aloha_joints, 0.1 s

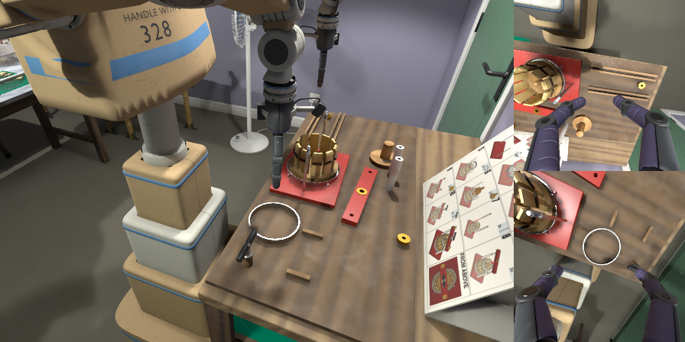R joints 102 4 -111 95 -69 10 -108, 364 -84 1014, 0 0 -100, 32 -95 0, 111, tips 0 -64 146, 0 63 147. L joints 115 46 -121 111 -72 11 73, 367 333 1050, 0 1 -100, -18 98 1, 41, tips 0 29 145, 0 -28 146. Torso joints 619. Base. Camera 516 -590 1394, -29 74 -61, 93 36 0
[2.001, 0.798, -2.109, 1.938, -1.263, 0.187, 1.266, 0.32, 0.000, 0.029, 0.145, 0.000, -0.028, 0.146, 1.787, 0.061, -1.929, 1.650, -1.211, 0.181, -1.881, 0.88, 0.000, -0.064, 0.146, 0.000, 0.063, 0.147, 0.619, 0.000, 0.000, 0.000]

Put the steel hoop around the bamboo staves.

[2.001, 0.800, -2.109, 1.940, -1.263, 0.187, 1.267, 0.32, 0.000, 0.029, 0.145, 0.000, -0.029, 0.146, 1.782, 0.061, -1.932, 1.650, -1.209, 0.174, -1.881, 0.93, 0.000, -0.070, 0.146, 0.000, 0.069, 0.147, 0.619, 0.000, 0.000, 0.000]
